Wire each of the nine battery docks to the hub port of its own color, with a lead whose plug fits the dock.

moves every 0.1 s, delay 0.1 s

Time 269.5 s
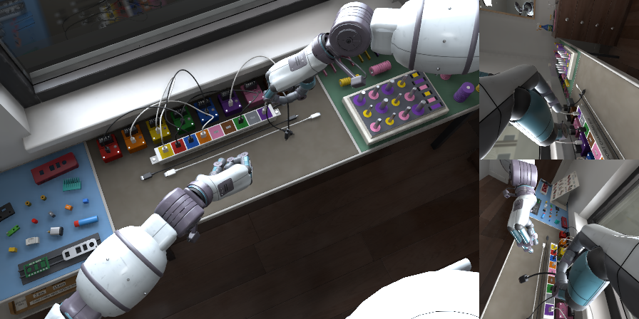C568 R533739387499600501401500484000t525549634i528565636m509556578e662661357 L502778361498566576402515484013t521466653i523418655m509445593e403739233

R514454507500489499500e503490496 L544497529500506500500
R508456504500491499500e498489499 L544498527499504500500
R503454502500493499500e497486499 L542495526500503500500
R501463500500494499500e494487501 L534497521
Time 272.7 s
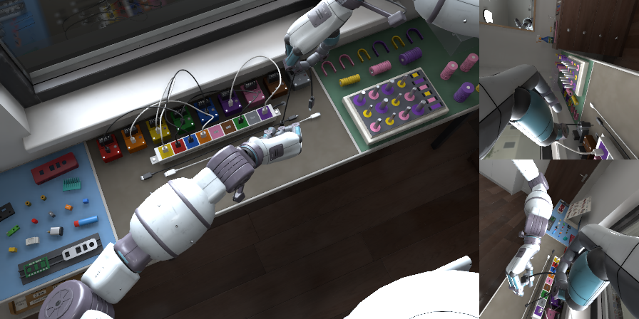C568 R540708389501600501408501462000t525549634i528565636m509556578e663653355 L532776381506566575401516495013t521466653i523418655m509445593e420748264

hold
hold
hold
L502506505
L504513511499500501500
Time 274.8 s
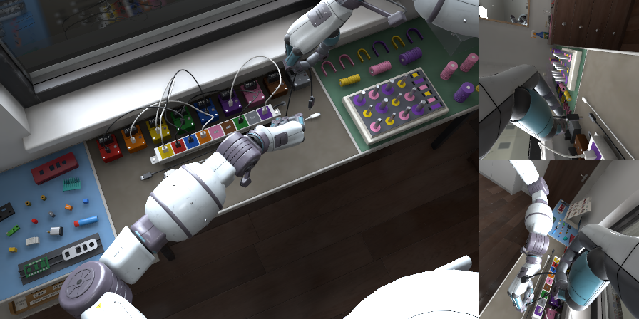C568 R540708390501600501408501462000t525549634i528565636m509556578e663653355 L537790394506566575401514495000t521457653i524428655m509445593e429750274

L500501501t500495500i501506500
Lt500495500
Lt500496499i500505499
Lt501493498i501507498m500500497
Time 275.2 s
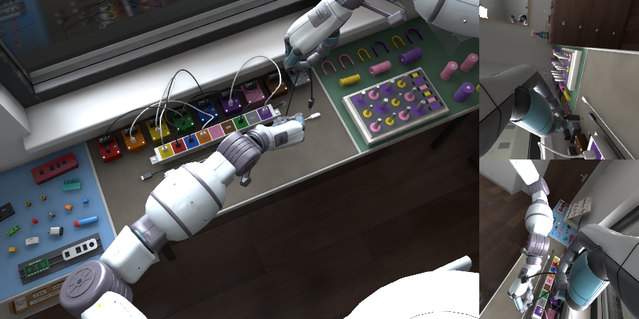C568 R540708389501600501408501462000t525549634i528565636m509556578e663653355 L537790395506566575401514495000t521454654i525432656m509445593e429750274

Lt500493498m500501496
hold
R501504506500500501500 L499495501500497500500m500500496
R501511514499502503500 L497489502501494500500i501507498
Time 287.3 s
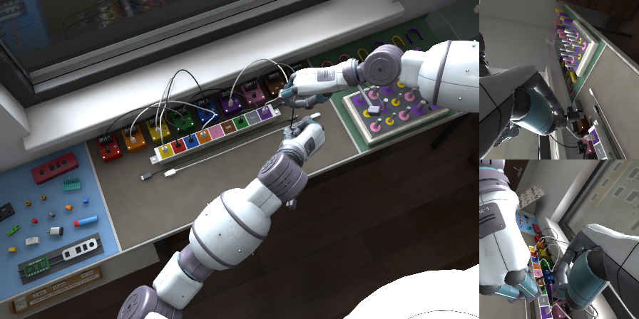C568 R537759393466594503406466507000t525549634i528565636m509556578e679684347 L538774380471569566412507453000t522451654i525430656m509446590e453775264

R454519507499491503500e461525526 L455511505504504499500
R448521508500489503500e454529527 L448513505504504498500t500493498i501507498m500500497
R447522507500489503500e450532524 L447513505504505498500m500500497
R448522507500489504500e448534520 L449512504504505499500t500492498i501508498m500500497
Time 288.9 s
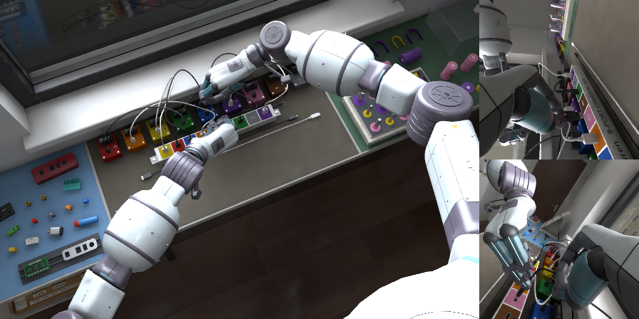C568 R484785410457589482418453466000t525549634i528565636m509556578e612723366 L488797396482562576407515466000t522451654i525431656m509445579e418754249

R500500500
hold
hold
R500499500
R500499500
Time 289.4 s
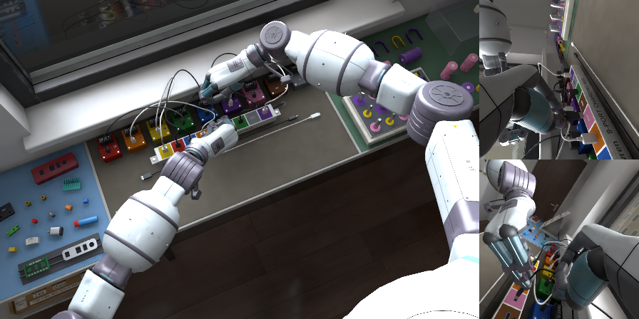C568 R484785410457589482418454466000t525549634i528565636m509556578e613722366 L488797396482562576407515465000t522451654i525431656m509445579e418754249

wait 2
R500501500 L500501500
R500502500 L500502500501500502500
R500503500 L499503500501500503500
R500502500 L499503500500500503500
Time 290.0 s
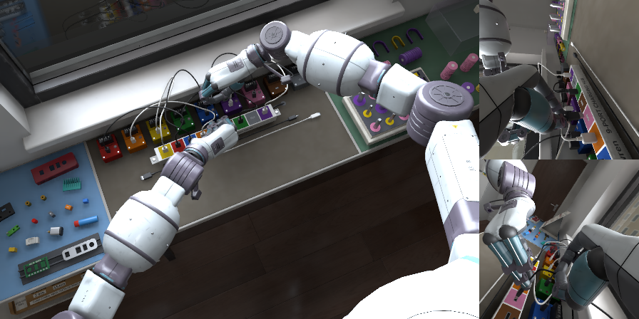C568 R484785410457589482418454466000t525549634i528565636m509556578e612723366 L488798396481561577407514466000t522451654i525431656m509445579e418755249

R500502500 L499502501500500503500
R500502500 L500502500
R500504500 L500504500500500501500
R500505500 L500505500
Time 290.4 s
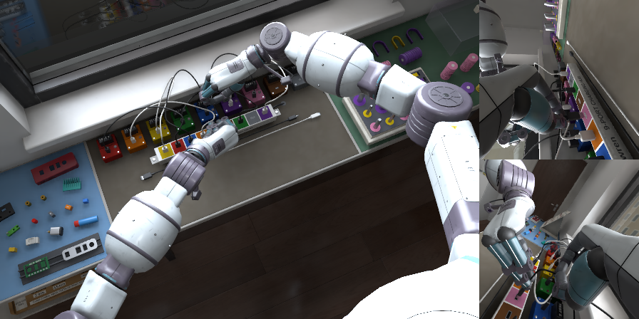C568 R484786410457589482418454466000t525549634i528565636m509556578e612723366 L488799396479560577407511466000t522451654i525431656m509445579e419755249

R500506499 L499506500
R500506500 L499507499
R500505500 L499508499
R500504500 L499510499
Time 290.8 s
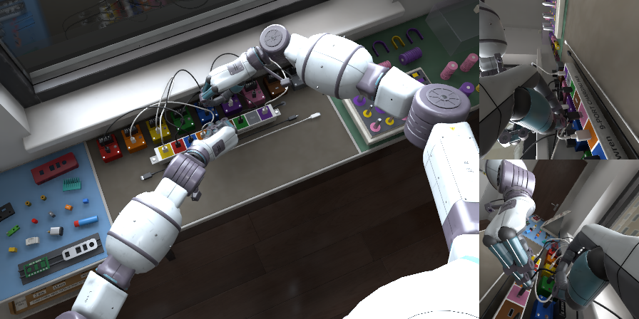C568 R484788410457589482418454466000t525549634i528565636m509556578e611724366 L487801396478560577407510466000t522451654i525431656m509445579e419756249

L498512499
L498513499
L497513499
L497514499
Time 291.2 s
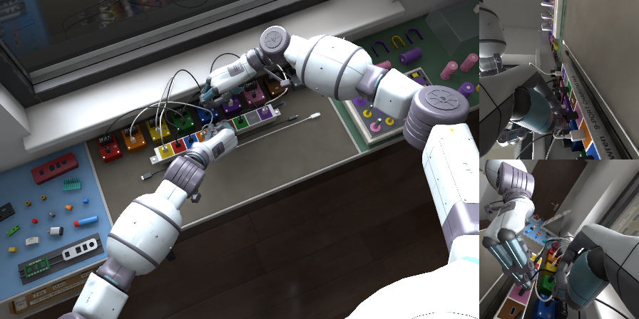C568 R484789410457589482418454466000t525549634i528565636m509556578e611725365 L487803396479560577407511466000t520450654i525430656m509445579e420756249

L497513500
hold
hold
hold
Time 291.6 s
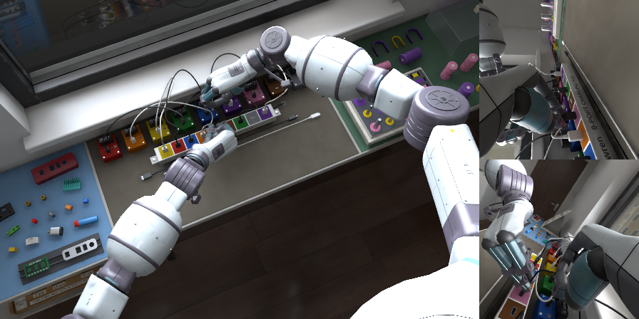C568 R484789409457589482418454466000t525549634i528565636m509556578e611725365 L487804395479559578407511466000t517448653i524428656m509445579e420757248

hold
hold
R499499503
R498499505
hold
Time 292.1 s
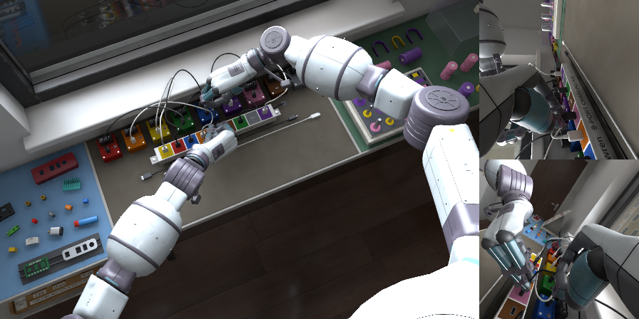C568 R484789410457589482418454466000t525549634i528565636m509556578e611725365 L487804395479559578407512466000t517448653i524428656m509445579e420757248

hold
hold
Rt501510495i502491495 L499506500t505492498
Rt500499506i499502506m500499504 L501501500t504499499i501506498m500500502
Rt500475517i496521515m500498509 L501500501t504508500i500498498m500500507
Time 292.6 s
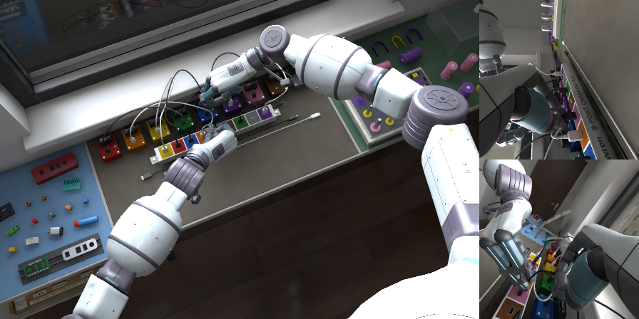C568 R484789410457589482418454466000t525549634i528565636m509556578e610725365 L487803395479559578407511466000t517448653i524428656m509445579e420757248

Rt500465517i494536517m500499508 L500500500t504513500i499493499m500503511
Rt499467511i495532510m500499510 L500499499t503512500i499493499m500501505
Ri497521504m500500507 L501497498t501510500i499494500m500502505
R500499499501500497500t499491501i499509501 L503493491t501507500i500498500m500500503
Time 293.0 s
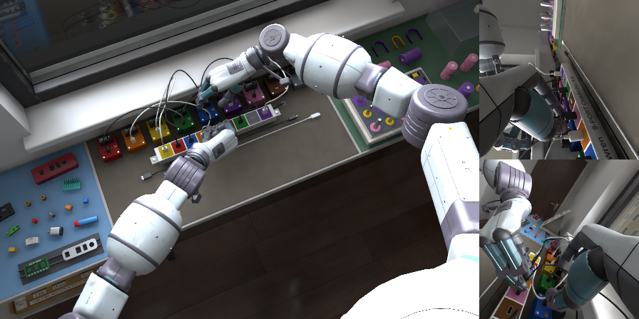C568 R484789411457589482418454466037t524519652i522597654m509554588e611725366 L487803395478560577407510466003t521459653i524424655m509447588e419757248

R500499499503500494500t498496501 L505488482t501505500m500500503
R500496500504500492500t498498500 L507483472499498499500t500500501i500501500m500499502
R500496499504500491500e497478508 L507482464498497497500t500497500m500499502
R500496499503500490500 L508487462497496495500t499497500
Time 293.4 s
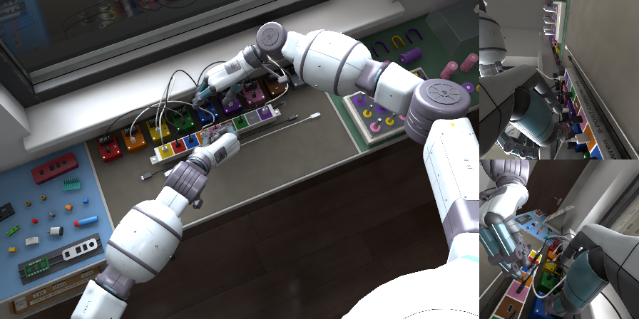C568 R484788411464592486415461464050t522510653i521606655m509554593e611721367 L489798388478561576407511465010t522465653i524421655m509447591e419758242

R500495499504500490500 L505495467497496494500
R499497499504500490500 L502514483497497496500
R500497500504500490500 L498529500t500499500
R499496501503500491500 L495535513
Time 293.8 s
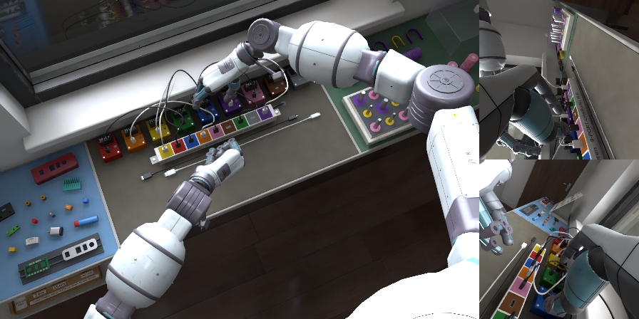C568 R485786411477597491410476463049t522510653i521606655m509554593e609711370 L491796375478565573410515459008t521462653i523422655m509446593e419761231

R500496501503500491500 L493535516
R499494499503499491500 L494528515
R500490499504499492500e491476505 L494520511
R500483499502500495500 L497512506500500499500
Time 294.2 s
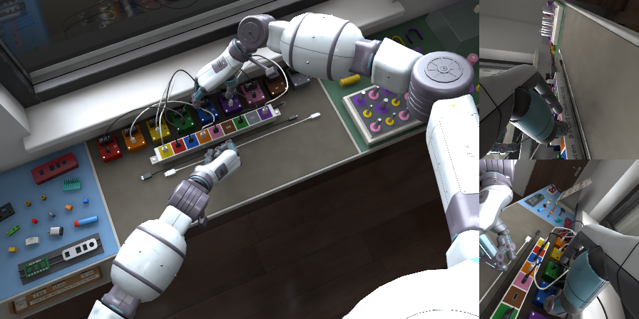C568 R485784411491599496408490462050t522510653i521606655m509554593e606703372 L489810381478566572410515459007t521462653i523422655m509446593e422763235

R502476501
R503475501500500499500
R503474501
R502473501e505484502
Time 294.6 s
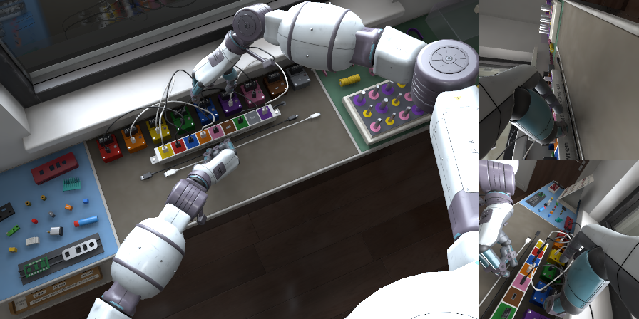C568 R486774412495600499408495462050t522510653i521606655m509554593e606695374 L488813382479566572410516459007t521461653i523422655m509446593e422763236

R502473500e505484502
R503470500e506483502
R504465499e508481501
R506458496e511477500
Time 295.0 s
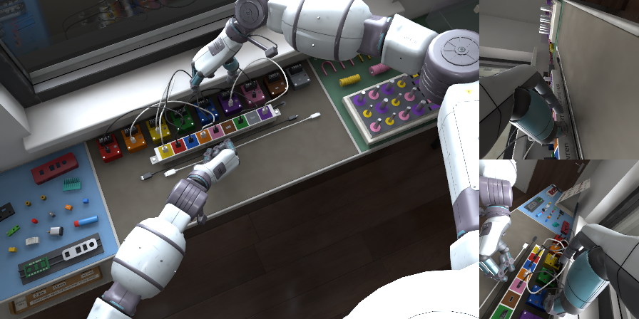C568 R487762412496600499408495461050t522510653i521606655m509554593e609688374 L488813383479566572410516459007t521461653i523422655m509446593e422763236

R508454494499502500500e515475500
R507462492499507500500e519477499
R504478490499513500500e520481498
R501494491499517500500e518484497
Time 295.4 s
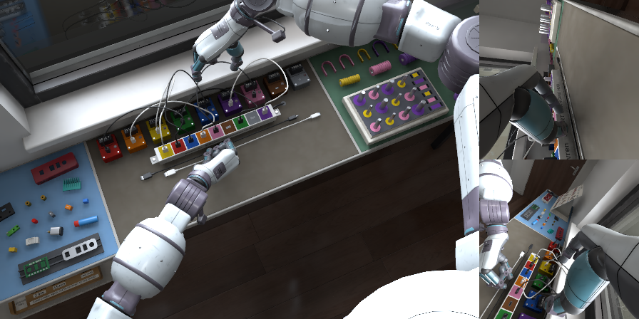C568 R490744409495600499406495466050t522510653i521606655m509554593e615678374 L488813382479566572410516459007t521461653i523422655m509446593e422763236

R499505492499518500500e513486497
R498512493499518499500e509487498
R498512492499518500500e507485498
R498511492499518500500e505481498
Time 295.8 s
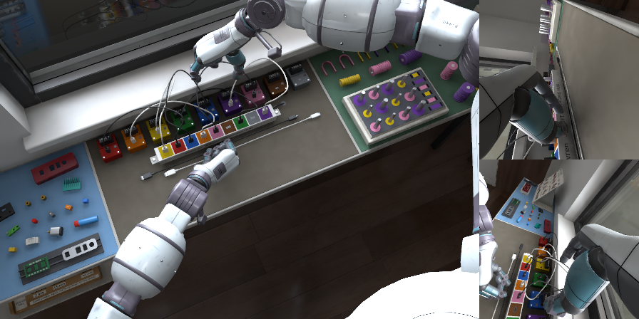C568 R490745406496600499400496491050t522510653i521606655m509554593e621671373 L488813382479566572410516459007t521461653i523422655m509446593e422763236

R498510492499519500500e501477498
R498512491499519500500e496475498
R498511491499518500500e492472497
R498510492499518500500e489473497
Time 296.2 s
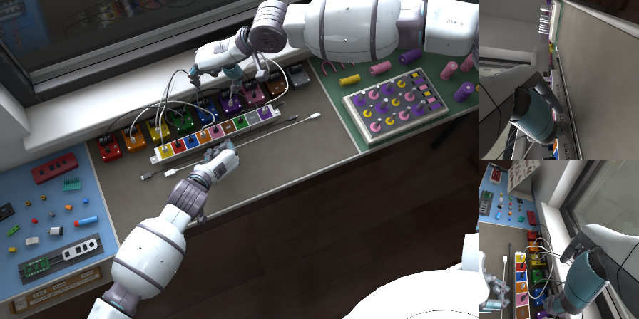C568 R489750403496600498402496519050t522510653i521606655m509554593e622662372 L488813382479566572410516459007t521461653i523422655m509446593e422763236

R499512492499518499500e491485499
R499513492499518499500e496501501
R498511492499519499500
R498510493499519500500
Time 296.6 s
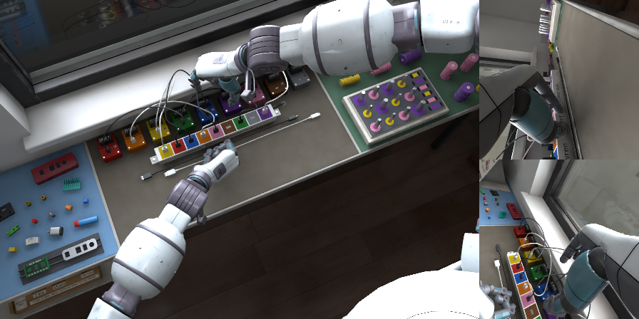C568 R489755399496600498410497544050t522510653i521606655m509554593e618656372 L488813382479566572410516459007t521461653i523422655m509446593e422763236

R497511492499519500500
R498512492499519499500
R498511492500518499500e490510503
R498511493500518499500e488509502
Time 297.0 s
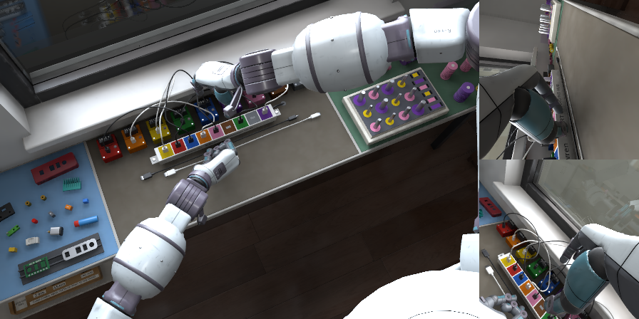C568 R488759396496600497426499568050t522510653i521606655m509554593e616661373 L488813382479566572410516459007t521461653i523422655m509446593e422763236

R498511493499519500500e486511502
R498510493499519500500e485510502
R499513492499517499500e484510503
R498510494500513499500
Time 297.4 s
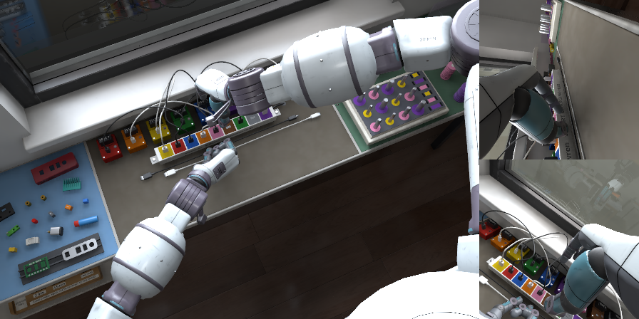C568 R487764393495600497448500585050t522510653i521606655m509554593e611666374 L488813383479566572410516459007t521461653i523422655m509446593e422763236

R498506496500509499500
R499502498500505499500
hold
hold
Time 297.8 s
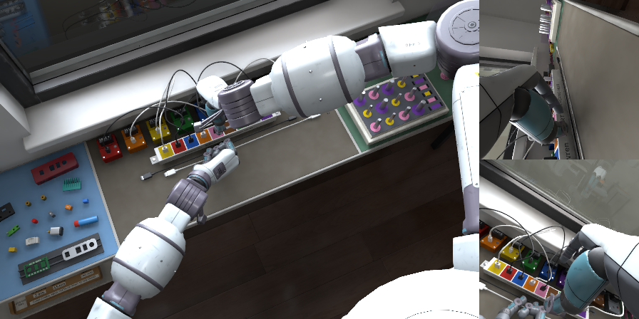C568 R486767391495600498461500592050t522510653i521606655m509554593e607668375 L488813383479566572410516459007t521461653i523422655m509446593e422763236

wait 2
R500500500
R500500499
R501501498
R501501498
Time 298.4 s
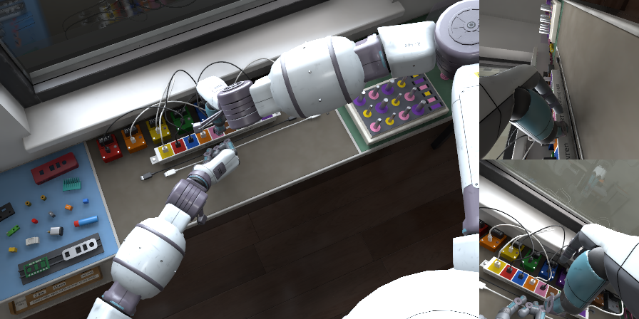C568 R486767391496600498461500592050t522510653i521606655m509554593e606668375 L488813382479566572410516459007t521461653i523422655m509446593e422763236

hold
hold
hold
L501503499
L501506499
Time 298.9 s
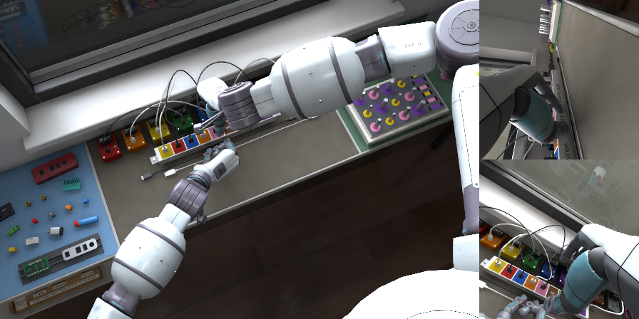C568 R487767390496600498461501592050t522510653i521606655m509554593e607668375 L488813382479566572410516459007t521461653i523422655m509446593e422763236

L501507498
L500506498
L500504499
hold
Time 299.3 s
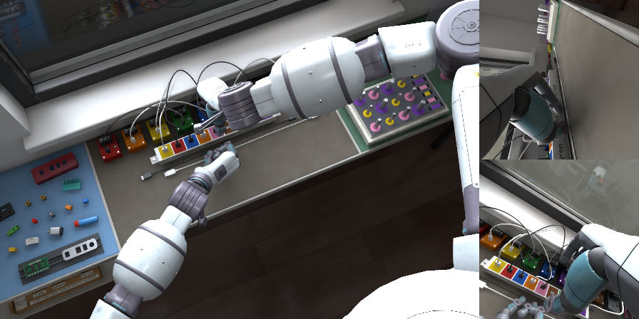C568 R487767390496600498461501592050t522510653i521606655m509554593e607668375 L488816382479566572410516459007t521461653i523422655m509446593e423764235

hold
Rt500502499i500499500 L502501496
Rt500506494i500495495 L504502491
Rt502510486i501492489 L506502486
Rt502511482i502491485 L507501484
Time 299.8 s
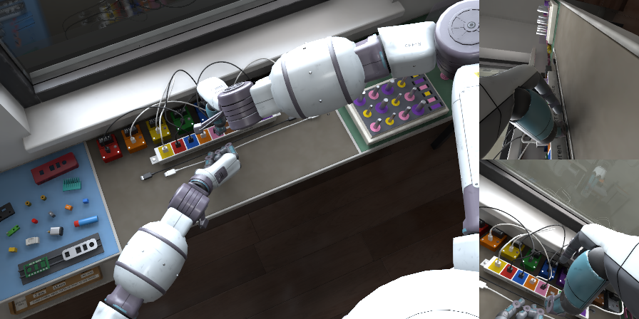C568 R487767391496600498461501592045t522513652i521604654m509554593e607668375 L489816380479566572410516459007t520461653i523422655m509446593e423765234

Rt502508486i503492485 L506499485
Rt501508493i503491491 L503495489t502501500
Rt500509498i502491496 L498485493t502501500
R500501500t500510500i501490500 L492476493500499500500t501500500e493494492
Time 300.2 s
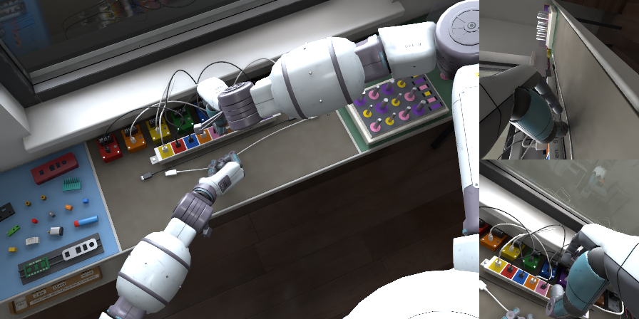C568 R487767390496600498461501592027t524525634i525591636m509554593e607668375 L491815374479566572410516459007t521461653i523422655m509446593e424767228

R500506498t500506500i501489500 L486474486500498500500
R500514495i500495500 L482476477500497500500
R500522492t500504500i500495500e495513501 L477477470500495500500
R499528490t500500499i500499500e493516501 L473475467500494500500
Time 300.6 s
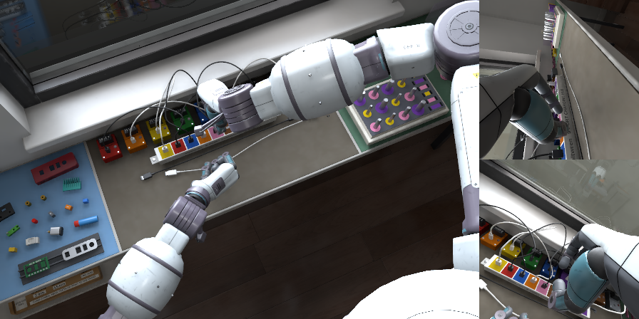C568 R487770390496600498461501592012t524534634i526579635m509554593e606670375 L486805368477566572411516457007t522462653i523422655m509446593e420763221

R499532489t500498499i501495499m500500499e493519501 L472476465500494500500t499500500
R500535489t500498500i500499500m499500500e493522501 L472475465500494500500
R501535489t500503500i500499500e493523500 L473476465500494500500
R500535488e493524499 L473476466500494501500
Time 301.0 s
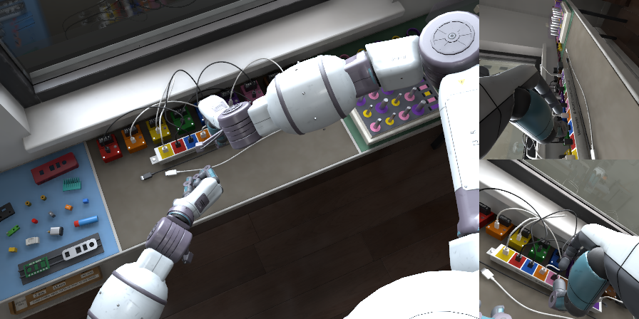C568 R486783385496600498461501592010t524534633i527576635m509554592e603678375 L474794353471566569415516449007t521461653i523422655m509446593e414757204

R500535488t500505500e492524499 L473476466500494501500
R500536488t500501499i500498499e492524499 L473476465500494500500
R500535490t501504498i501494498m501500497e493524498 L473476466500494500500
R500532492t500501500i500501500m501500500e493523497 L474477469500494500500
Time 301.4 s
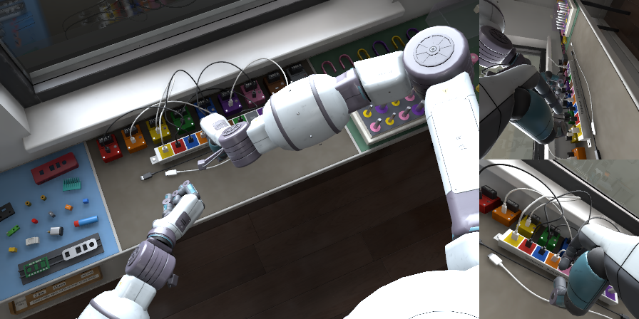C568 R487798380496600498461501592006t524539633i526576635m508554593e599688375 L462784338465566566420516442007t521461653i523422655m509446593e408745188

R500530494t500502500i500499500m501500500e494521497 L480483475500495500500
R501528496t499500501i499504501m500500502e495519497 L487489482500496501500
R500521498t500500501e497514498 L493494492
R500514500e498510498 L497498498
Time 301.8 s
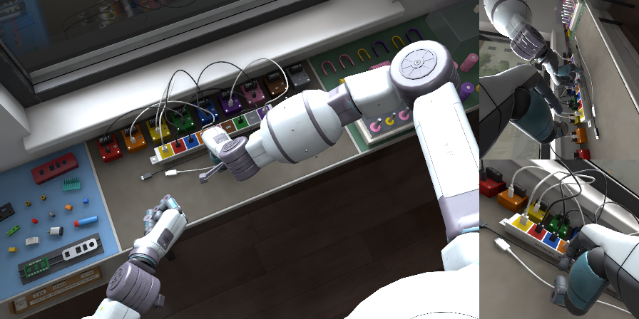C568 R487811378496600498461501592003t524540633i527574635m509554592e597697373 L453776327460566564424516437007t521461653i523422655m509446593e404733175

R500509500e499506499 L500501500500500500500
Re500501500
hold
hold
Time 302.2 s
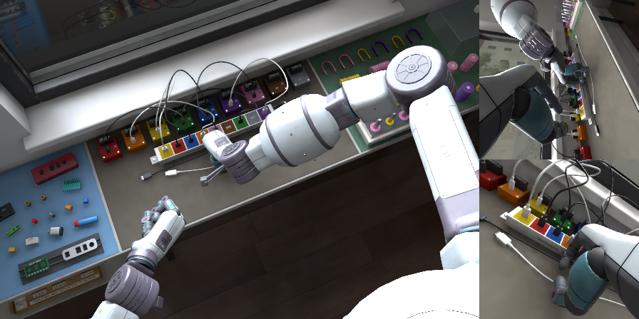C568 R486815378496600498461500592005t524540633i526577635m509554593e596700373 L453775326460566564424515436007t521461653i523422655m509446593e404732175

hold
R501503498500503500500
R502507496500506500500
R503509494500505500500
R503508494500503500500
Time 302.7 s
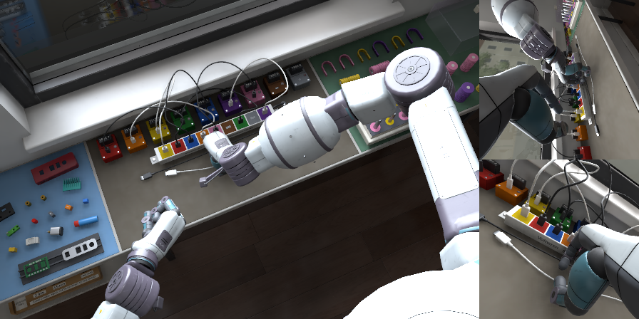C568 R487817377496600498465500594005t524540633i526577635m509554593e595702373 L453775326460566564424515436007t521461653i523422655m509446593e404732175

R502506495
R502506495
hold
hold
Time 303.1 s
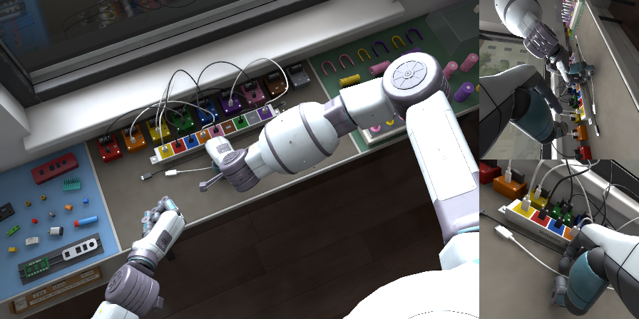C568 R488820375495600498467500595005t524540633i526577635m509554593e595705372 L453775326460566564424515436007t521461653i523422655m509446593e404732175

hold
R500501499
R500502499
R500504500i500499501
R500500500
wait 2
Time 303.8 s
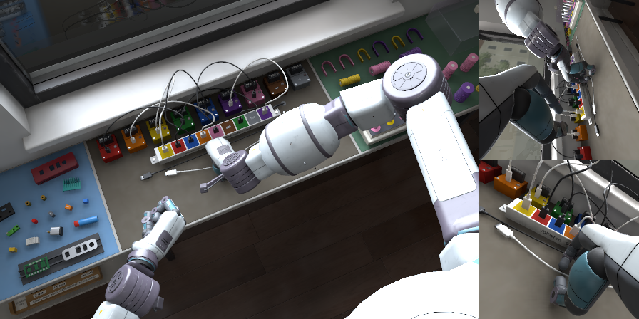C568 R488820374495600498467500595004t524540633i526576635m509554593e596705372 L453775326460566564424515436007t521461653i523422655m509446593e404732175

hold
Ri500501501
hold
Rt500503500i500497500
R500501499t500505500i501495500
Rt500505500
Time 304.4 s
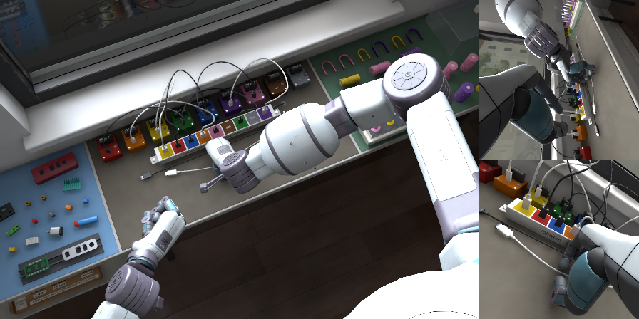C568 R488820374495600498467500595004t524541633i527575636m509554593e596705372 L453775326460566564424515436007t521461653i523422655m509446593e404732175

R500500498t500504500i501495500
Rt500503500i500495500
R501500499t500503500i500495500
Rt500504500i500495500
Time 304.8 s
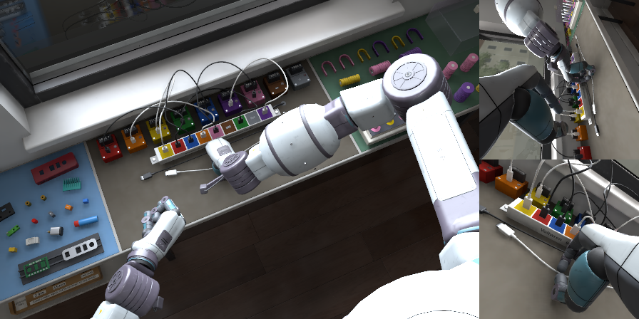C568 R488820374495600498467500595000t524546634i528569635m509554593e596705372 L453775326460566564424515436007t521461653i523422655m509446593e404732175

Rt500504500i501495500
Rt500505500i501495499
R500501499t500505499
Rt500503498i500497498
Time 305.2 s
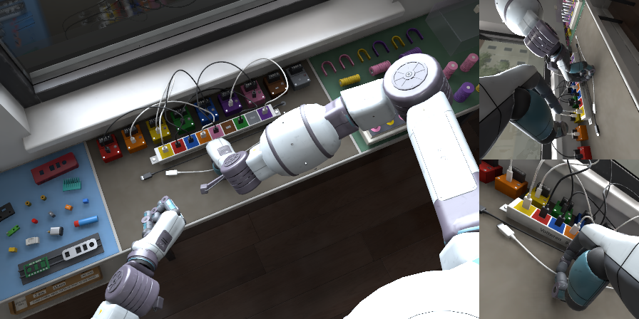C568 R488819374495600498467500595000t525548635i528565636m509554593e596705372 L453775326460566564424515436007t521461653i523422655m509446593e404732175

R499501500t500507496i501493496m500500497 Lt500503500i499497500
R500498500t501510493i502490493m500499496 Lt500504500i499496500
R502493500t501512493i502488493
R506485501m500500496 Li500498500
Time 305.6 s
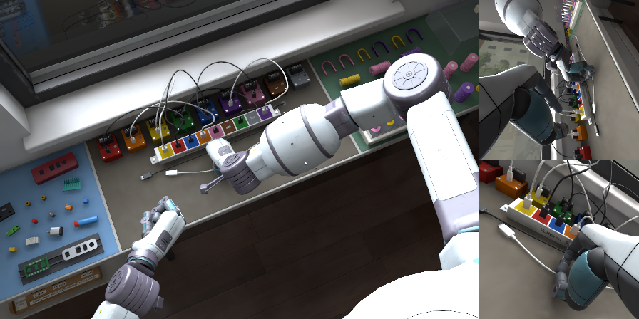C568 R488819373496600498467500595000t525549634i528565636m509554590e596705372 L453776326460566564424515436011t521464653i523419655m509446593e404732175

R512477504500497500500m500500496e517480504
R522472508500490500500i497490493m500500496e530470505
R530469512500485500500m500500496e542464504
R534470514500483500500m500500496e547463501
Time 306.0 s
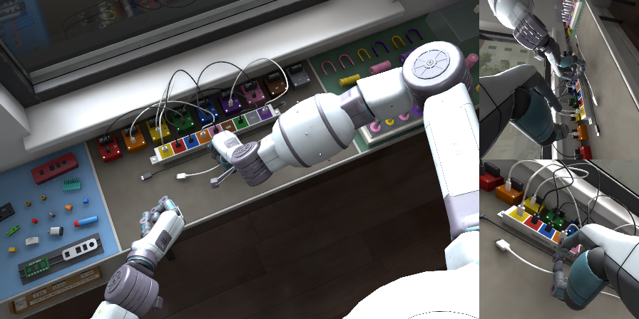C568 R495809376496600498459500591000t528548634i535563636m509554585e604697373 L453775326460566564424515437012t521465653i523418655m509446593e404732175

R534469516500482500500i494492494m500500496e548462498 L504500503500501500500
R535469516500481500500m500500497e551467494 L513501509500503500500
R535469516500481500500m500501497e554475491 L524502516500506500500
R535469515500481500500i503489493e552477488 L535501524500509500500
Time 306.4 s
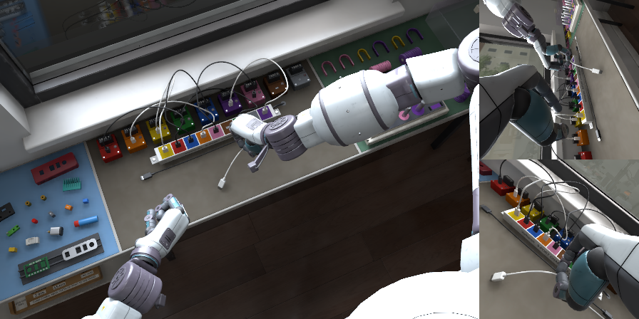C568 R510796382497600498436499577000t523549634i528564636m509554581e624683373 L457776329462566565422516439013t521465653i523418655m509446593e405734177

R534469516500482500500m500502499e551481484 L542501529499510500500
R534468517500482500500m500501499e550485481 L545501531500511500500
R534469517500482500500e546487481 L545502529500511500500
R533472515500482500500e538484482 L543503528499511500500
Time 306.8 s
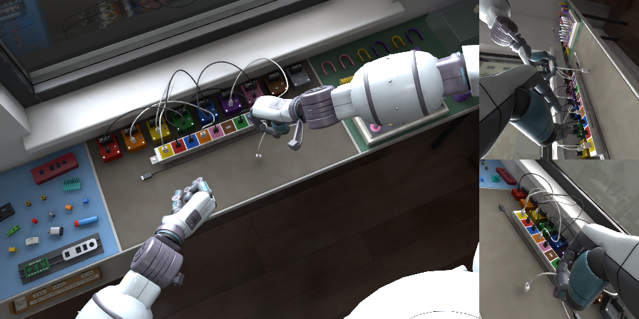C568 R524782388498600498418499557000t523549634i528564636m509556579e646675366 L475776341472565570414515451013t521465653i523418655m509446593e406744194

R531471514500483500500e527474485 L541501527500511500500
R528472514500484500500e519469487 L537500526500510499500
R526477513500485499500e521486487 L535503523499509499500
R527474514500485500500e530509483 L536500525500509499500
